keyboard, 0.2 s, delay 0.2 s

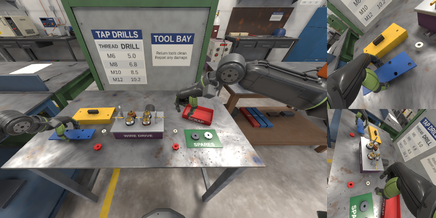R 86 304 345, 0 100 1, -82 0 57, 18, tips 15 24 124, 16 70 126, 6 43 74, -10 40 66, -21 39 60. L -454 448 342, 1 100 1, 2 1 -100, 52, tips 15 -13 124, 24 -80 125, 6 -80 126, -10 -42 56, -22 -41 51. Base. Head 0 40. Camera 1318, 0 64 77, 100 0 0

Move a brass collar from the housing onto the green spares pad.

R> a37 r2 w10 q2 x1 L> x15
